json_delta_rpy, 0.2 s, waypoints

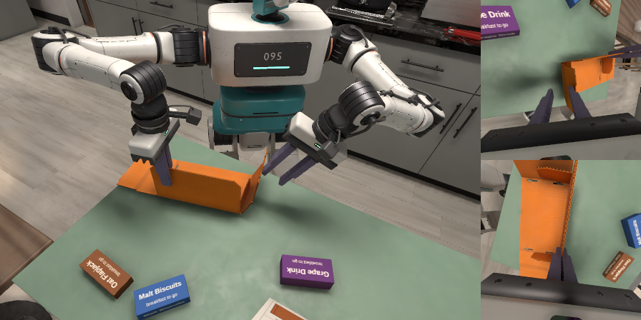R 402 -283 91, 0 0 -100, 94 -33 0, 2. L 419 -25 104, -17 -46 -87, -29 -82 49, 39. Base. Camera 856 -164 608, -70 9 -71, 10 99 2

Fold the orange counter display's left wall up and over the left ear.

{"right": {"position": {"x": 0.5, "y": 0.7, "z": -9.5}, "rotation": {"roll": -0.2, "pitch": -0.3, "yaw": -0.5}, "grip": 0.00}, "left": {"position": {"x": -7.0, "y": -19.5, "z": -6.1}, "rotation": {"roll": -0.1, "pitch": 0.0, "yaw": -0.1}}, "base": {"forward": -0.1, "left": 0.0, "turn_left": 0.0}}
